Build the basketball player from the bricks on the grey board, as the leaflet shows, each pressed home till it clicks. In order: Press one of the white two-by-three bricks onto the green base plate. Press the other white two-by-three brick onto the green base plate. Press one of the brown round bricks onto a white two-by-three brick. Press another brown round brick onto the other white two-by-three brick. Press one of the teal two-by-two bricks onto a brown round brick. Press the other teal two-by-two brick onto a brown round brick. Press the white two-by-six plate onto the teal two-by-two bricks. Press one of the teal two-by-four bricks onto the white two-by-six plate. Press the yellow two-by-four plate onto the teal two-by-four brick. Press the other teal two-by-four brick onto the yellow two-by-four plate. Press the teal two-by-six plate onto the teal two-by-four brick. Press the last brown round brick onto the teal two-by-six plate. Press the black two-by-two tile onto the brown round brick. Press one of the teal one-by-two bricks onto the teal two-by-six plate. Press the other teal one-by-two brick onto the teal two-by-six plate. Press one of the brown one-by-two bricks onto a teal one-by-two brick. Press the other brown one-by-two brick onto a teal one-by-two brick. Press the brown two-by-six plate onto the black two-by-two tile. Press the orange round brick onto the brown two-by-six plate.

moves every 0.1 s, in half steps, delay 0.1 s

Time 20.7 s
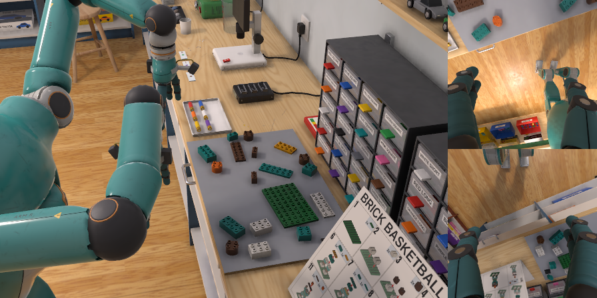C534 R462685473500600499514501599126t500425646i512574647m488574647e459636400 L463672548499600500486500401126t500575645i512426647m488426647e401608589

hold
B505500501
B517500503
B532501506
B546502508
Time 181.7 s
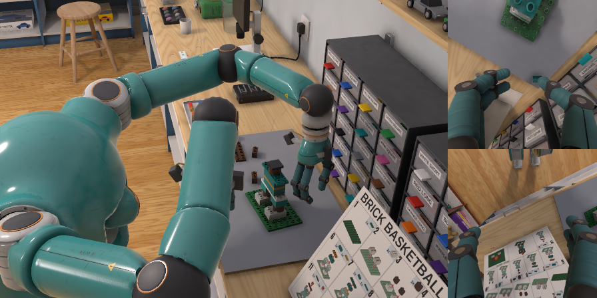C534 R496669433500600500518500598126t500425646i512574647m488574647e483628362 L552701499504600493572502569042t500533645i512473646m488473646e503647562

L541526490496484498500
L541526490496484498500
L539528491498484499500
L540528492499484497500
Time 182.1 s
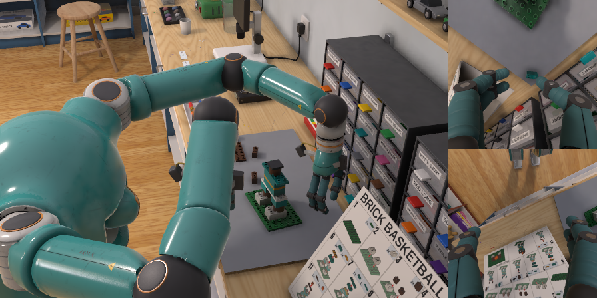C534 R496668433500600500518500598126t500425646i512574647m488574647e483628362 L561707497505600492564503577040t500530645i512472646m488472646e506651557

L540528492499484497500
L539528491496484498500
L536528492496486498500
L532528494498486499500
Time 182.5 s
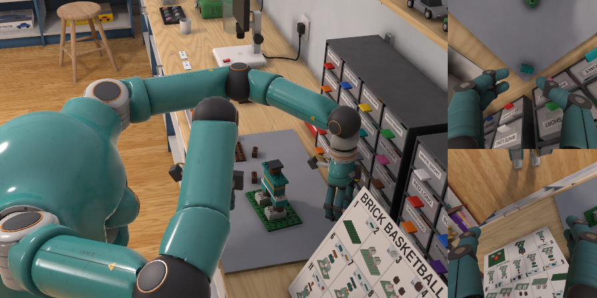C534 R496668433500600500518500598126t500425646i512574647m488574647e483628362 L569713495507599491554503584041t500530645i512472646m488472646e509654551

L526524493499488497500
L521522495499492497500
L513518498
L505514498500498500500
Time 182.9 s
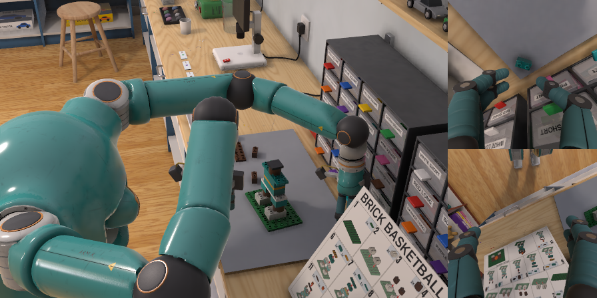C534 R496668433500600500518500598126t500425646i512574647m488574647e483628362 L574718494509599491548504588041t500530645i512472646m488472646e510657546

L502508501
hold
hold
L500500500
L500502500
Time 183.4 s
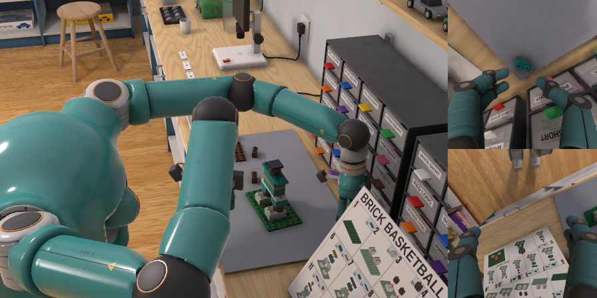C534 R496668433500600500518500598126t500425646i512574647m488574647e483628362 L575719494509599491547504588041t500530645i512472646m488472646e510659545

L500514500
L498526499
L498538499500498500500
L498540499
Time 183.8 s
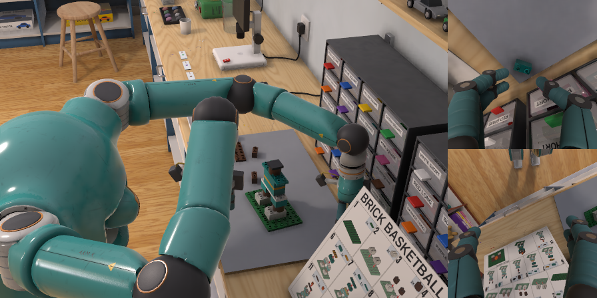C534 R496668433500600500518500598126t500425646i512574647m488574647e483628362 L575722494509599491547503588041t500530645i512472646m488472646e510660545

L500536500
L500526500
L500512500
hold
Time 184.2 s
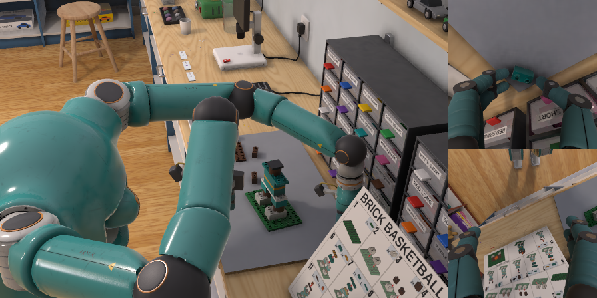C534 R496668433500600500518500598126t500425646i512574647m488574647e483628362 L574730494509599491547504588041t500530645i512472646m488472646e510664544

hold
Lt500493500i500508500m500508500
Lt500489500i500511500m500511500
Lt500489500i500511500m500511500
Lt500489500i500510500m500510500
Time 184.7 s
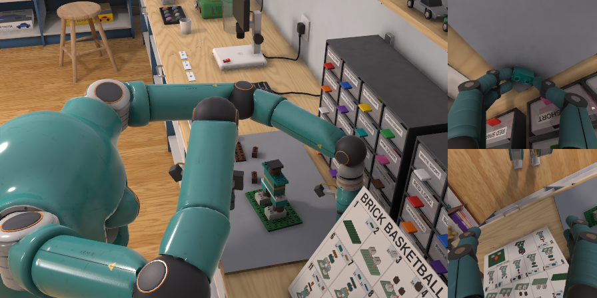C534 R496668433500600500518500598126t500425646i512574647m488574647e483628362 L574730494509599491547504588027t500523645i512478647m488479646e510664544

Lt500492497i500507497m500504498
L500502500t500482491i500515493m500510495
Lt500475486i500523489m500514492
Lt500478488m500512494
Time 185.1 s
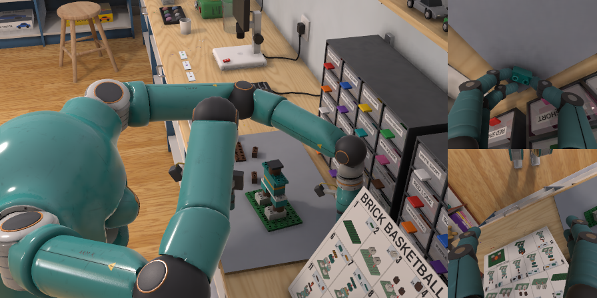C534 R496668433500600500518500598126t500425646i512574647m488574647e483628362 L574730494509599491547504588020t500519645i512477647m488487644e510664544

L499488502t500479491i500530489m500510497
L496468503500502500500t500481492i500531488m500504499
L485444508500508500500t500481492i500533487
L467428516500516500500t500480491i500534486m500502499
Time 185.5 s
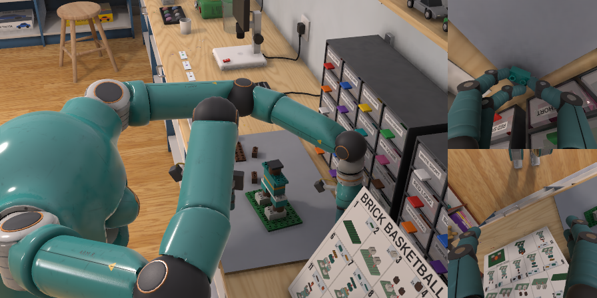C534 R496668433500600500518500598126t500425646i512574647m488574647e483628362 L574726495509599491548503588011t500515643i512474647m488499639e510662545

L449422527500520500500
L440424532500522500500
L437428534499524502500
L437430534499524502500
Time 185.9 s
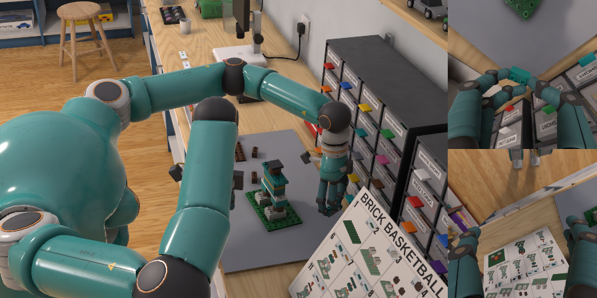C534 R496668433500600500518500598126t500425646i512574647m488574647e483628362 L563709500508599490560503580011t500515643i512475647m488500639e506654557

L434434535501524503500
L430438538501524503500
L427450540500524500500
L423468543500524500500e449470559
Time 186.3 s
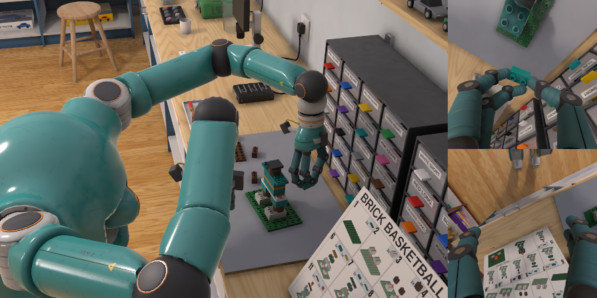C534 R496668433500600500518500598126t500425646i512574647m488574647e483628362 L548696508506599489573503568011t500515643i512475647m488500639e498647570

L433492537501520503500
L456514524501512503500
L477522510499506502500
hold
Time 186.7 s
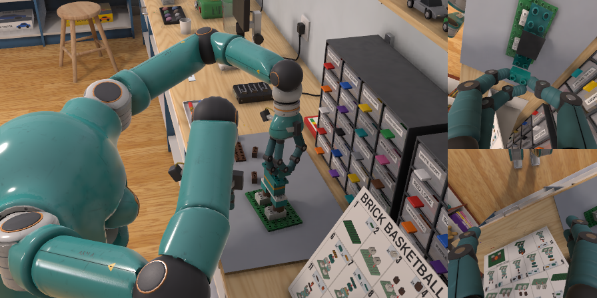C534 R496668433500600500518500598126t500425646i512574647m488574647e483628362 L536695515504599488581504558011t500515643i512475647m488500639e489643580

hold
hold
L500500500
L501502503501500503500t500481492i500535486
L504506505498498512500
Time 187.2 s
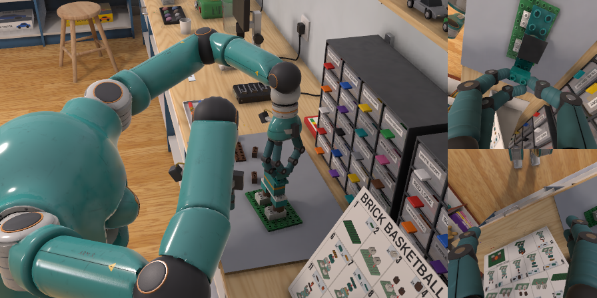C534 R496668433500600500518500598126t500425646i512574647m488574647e483628362 L535696515504599488581504558011t500515643i512475647m488500639e488644581

L506510506496498520500
L504512505496498516500
L503510504i500533486m500501500
hold
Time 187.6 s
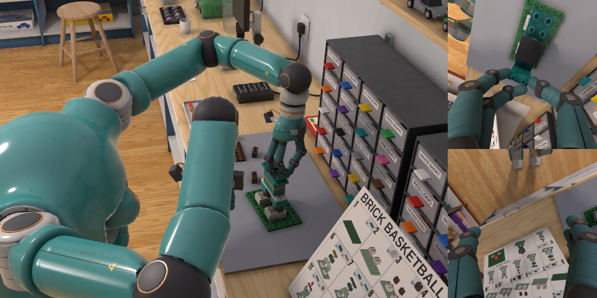C534 R496668433500600500518500598126t500425646i512574647m488574647e483628362 L536697516494599486580513559011t500516644i512475647m488500639e490645580

hold
hold
L498502499
L498502499499500497500
L498504499
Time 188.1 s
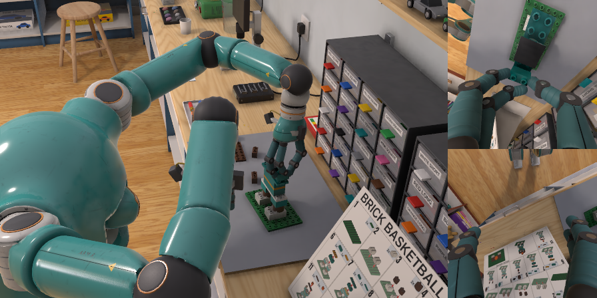C534 R496668433500600500518500598126t500425646i512574647m488574647e484628362 L536698516493599486580514559011t500516644i512475647m488501639e490646580

L500504500
L500506500
L500506500
L500508500i500534485
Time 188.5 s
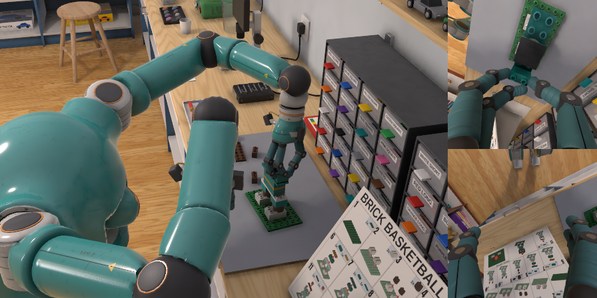C534 R496668433500600500518500598126t500425646i512574647m488574647e483628362 L536699516494599485580513559011t500516644i512475647m488501639e490646580

L499512502
L499514502
L499512502
hold
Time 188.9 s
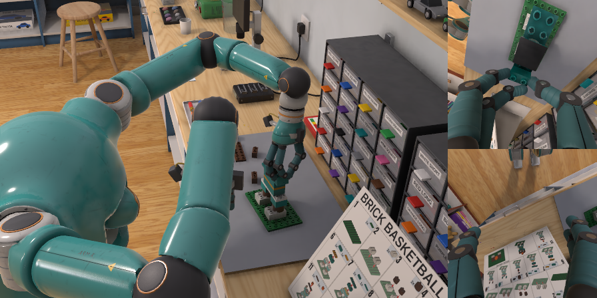C534 R496668433500600500518500598126t500425646i512574647m488574647e483628362 L536700516495599485580513559011t500516644i512475647m488501639e489646580

hold
L499508502
L500504500
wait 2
L500500500
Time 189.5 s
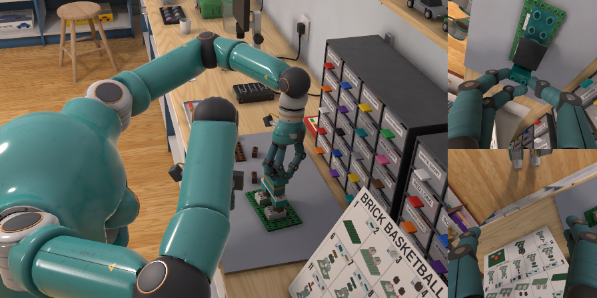C534 R496668433500600500518500598126t500425646i512574647m488574647e484628362 L536700516495599485580513559011t500516644i512475647m488501639e490646580

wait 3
Lt500488496i500522492
Lt500498499i500504499
Lt500501500i500499500m500499500
Lt500502500i500498500m500497501
Lt500503500i500497500m500496501
Lt500507500i500495499m500488502
Lt500511500i500493499m500477505
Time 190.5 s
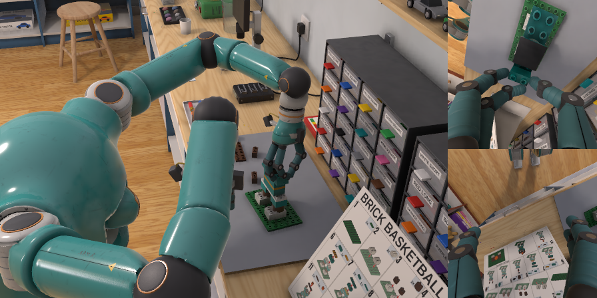C534 R496668433500600500518500598126t500425646i512574647m488574647e483628362 L536700516494599485580513559017t500519644i512472648m488498640e490646580

Lt500509501i500497499m500478506
Li500501500m500483505
Li500504500
L500494500500502500500m500495501
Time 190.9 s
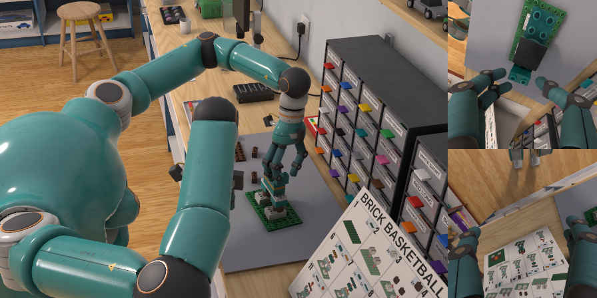C534 R496668433500600500518500598126t500425646i512574647m488574647e483628362 L536700516494599485580513559040t500529645i512469647m488475646e490646580

L499476502500506500500
L498458508501516498500
L492446523503536499500
L487448543503554499500
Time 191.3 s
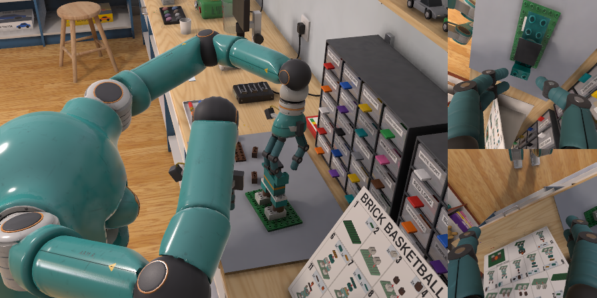C534 R496668433500600500518500598126t500425646i512574647m488574647e483628362 L535694517494599486585512551041t500529645i512471647m488472646e489645580

L479462566504566497500
L472480583504570497500
L469492588504572497500
L471496589504572497500
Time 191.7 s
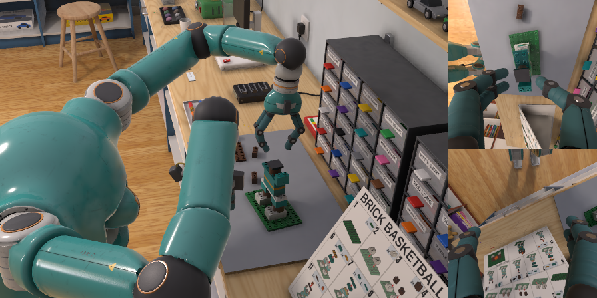C534 R496668433500600500518500598126t500425646i512574647m488574647e483628362 L530687532490599492599510506041t500529645i512471647m488472646e483642585

L470500591502574496500
L470500591502574496500
L470502591502572496500
L469504588502572496500
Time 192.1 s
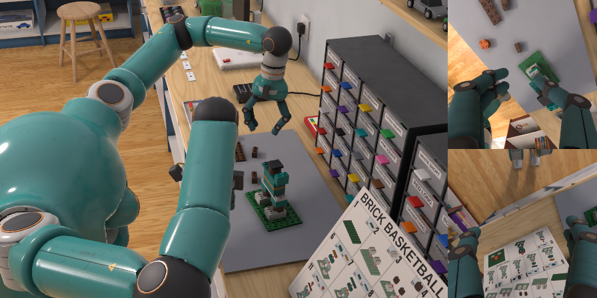C534 R496668433500600500518500598126t500425646i512574647m488574647e483628362 L525687549490599498591508460041t500529645i512471647m488472646e471639593

L469508588500574496500
L469516588500574496500
L470524586499574497500
L474534584499574497500
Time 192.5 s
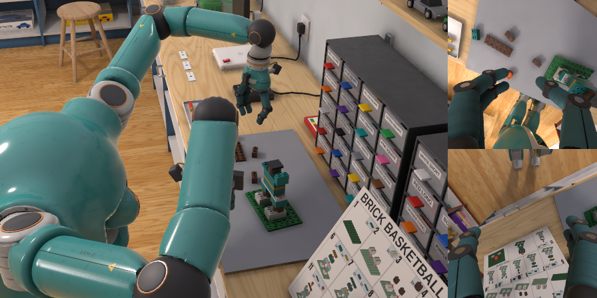C534 R496668433500600500518500598126t500425646i512574647m488574647e483628362 L518689568493600502559506419041t500529645i512471647m488472646e455634599

L476542580499574497500
L475550577499572497500e449484502
L474554575497572496500
L475556573496574498500
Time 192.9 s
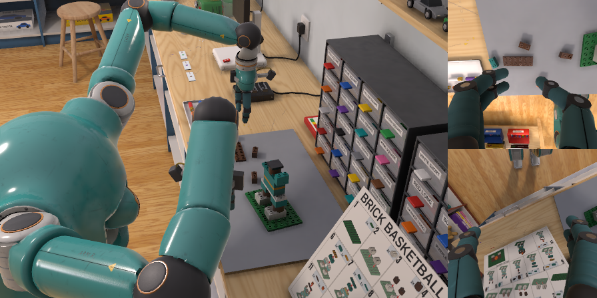C534 R496669433500600500518500598126t500425646i512574647m488574647e483628362 L512699588497600503503503400041t500529645i512471647m488472646e442629600

L475556573498574499500
L479558570498572499500
L479556566498570499500
L482552556498562499500
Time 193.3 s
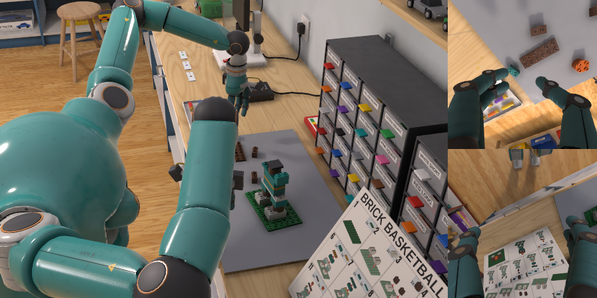C534 R496668433500600500518500598126t500425646i512574647m488574647e484628362 L507711603500600501452501412041t500529645i512471647m488472646e437628599

L488544539498542499500
L493534521500524500500
L498518508500510500500
hold
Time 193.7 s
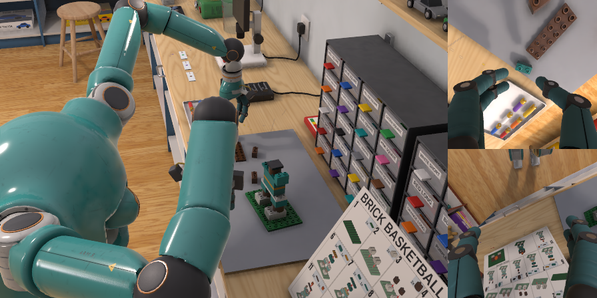C534 R496668433500600500518500598126t500425646i512574647m488574647e484628362 L505719610500600500430500428041t500529645i512471647m488472646e438629600

L500498500500500500500
hold
L498504499
L496518498
L496530498
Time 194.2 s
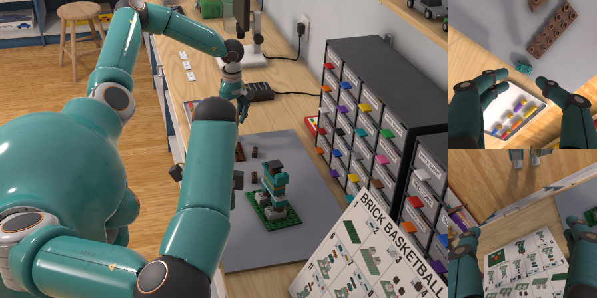C534 R496668433500600500518500598126t500425646i512574647m488574647e484628362 L504720610500600500429500429041t500529645i512471647m488472646e438629600

L496538498
L499540497
L501532498
L500522500
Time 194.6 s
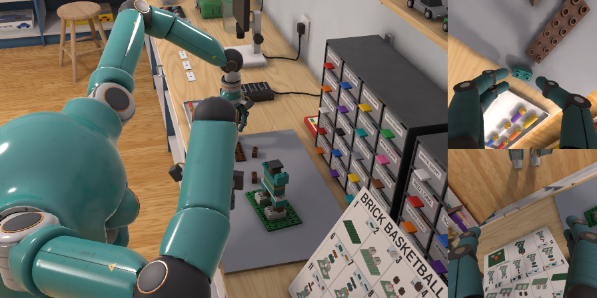C534 R496668433500600500518500598126t500425646i512574647m488574647e484628362 L504727610500600500429500429041t500529645i512471647m488472646e440631600

hold
hold
hold
Lt500494500i500507500m500506500
Lt500488500i500512500m500511500
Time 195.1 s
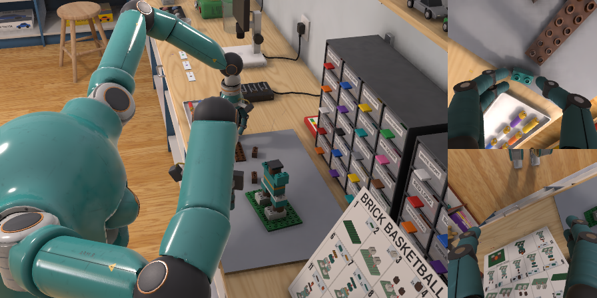C534 R496668433500600500518500598126t500425646i512574647m488574647e484628362 L504730610500600500430500429040t500529645i512471647m488472646e442631600

L500500500t500488500i500512500m500511500
Lt500489500i500511500m500511500
Lt500493497i500507497m500503498
Lt500483491i500515493m500508495
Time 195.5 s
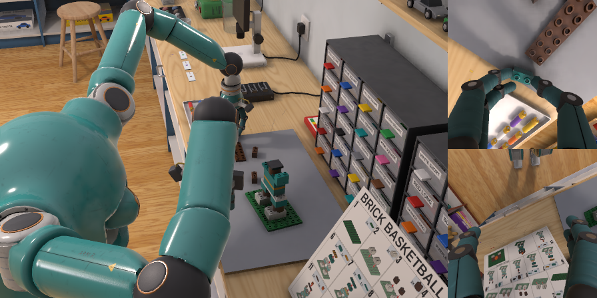C534 R496668433500600500518500598126t500425646i512574647m488574647e484628362 L504730610500600500430500429022t500521647i512478648m488484646e441631600

Lt500474486i500523489m500514493
Lt500477488i500525490
L501492498t500478490i500530488m500510497
L501470494t500480491i500532487
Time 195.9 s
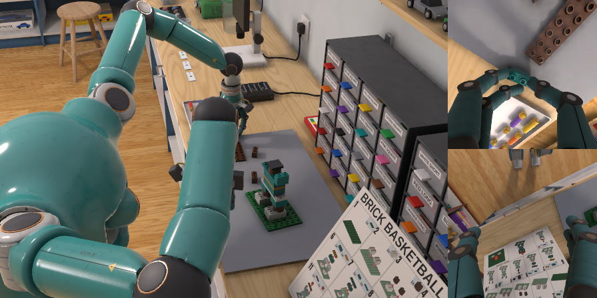C534 R496668433500600500518500598126t500425646i512574647m488574647e484628362 L504730610500600500429500429012t500515643i512474647m488497640e441631600

L507452479500502500500i500533487
L515444449500504500500i500534486
L523446426500506500500e495500502
L528454413499506502500
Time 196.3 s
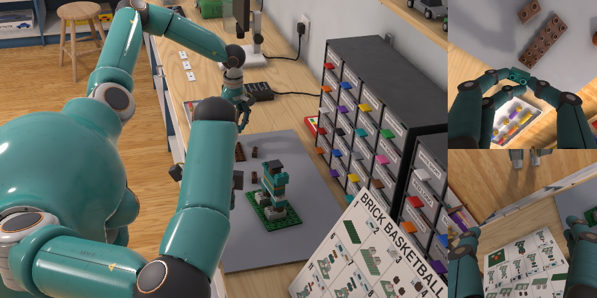C534 R496668433500600500518500598126t500425646i512574647m488574647e484628362 L506720602500600500428500430011t500515643i512474647m488499640e439629600

L530460409499506502500
L529464407499506502500
L529462407500506500500
L529462407500506500500
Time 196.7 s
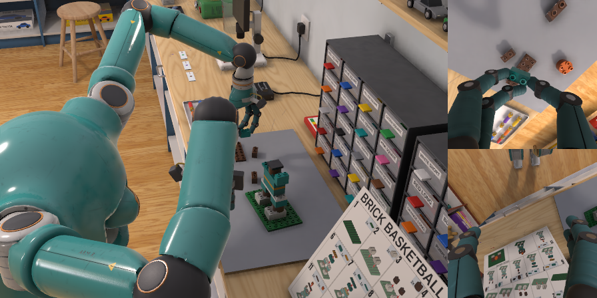C534 R496669433500600500518500598126t500425646i512574647m488574647e483628362 L512711583500600500425500434011t500515643i512474647m488499639e442631600

L529462407500506500500
L529464407499506502500
L529464407499506502500
L529464407500506500500
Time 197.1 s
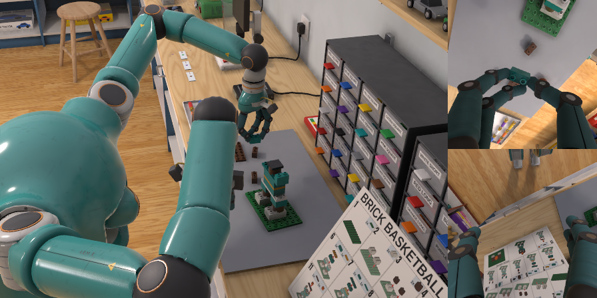C534 R496668433500600500518500598126t500425646i512574647m488574647e483628362 L518704565499600501422500437011t500515643i512474647m488499639e453634599

L529464407500506500500
L529466407497506501500
L525476418497504501500e567510467
L518494440t500481492m500502499
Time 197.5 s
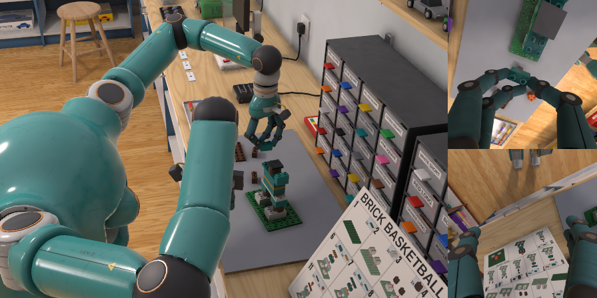C534 R496668433500600500518500598126t500425646i512574647m488574647e483628362 L525696543499600500419499441011t500515643i512474647m488499639e468639594

L510504464500502500500
L505506487
hold
L500502500
